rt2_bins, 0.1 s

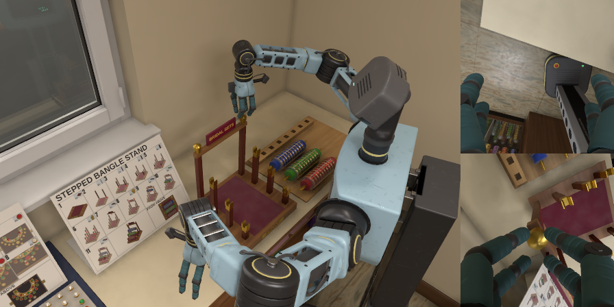R 510 -273 343, 0 0 -100, -73 69 0, 14, tips 19 -15 131, 19 15 131, -19 15 131, -19 -15 131. L 368 300 256, 0 0 -100, 0 -100 0, 112, tips 19 66 131, 19 -66 131, -19 -66 131, -19 66 131. Base. Camera 50 791 1174, 32 -67 -66, -90 -43 0

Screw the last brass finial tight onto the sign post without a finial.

0 128 128 128 127 128 167 222 128 128 128 128 128 128 128 128 128 128 128 128 128 128 128 128 128 128 0 128 128 128 128 128 128 128 128 128 128 128 128 128 128 128
